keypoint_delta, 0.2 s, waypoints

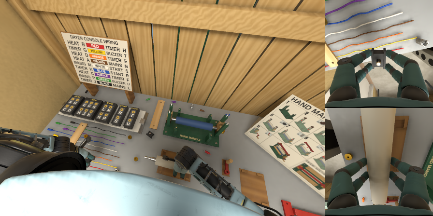R 91 717 98, 0 100 0, 24 0 97, 42, tips 19 -29 130, 19 30 131, -19 30 131, -19 -29 131. L -406 708 134, 0 100 0, 87 0 -49, 26, tips 18 21 130, 19 -22 131, -19 -21 131, -19 21 131. Base. Camera 1617, 0 84 55, 100 0 0

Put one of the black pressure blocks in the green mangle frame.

R551422574505499513497500484t500525492i500461483m500461482r500538483 L500491499488501507512501494t500488496i500520493m500520493r500481493 B500500500
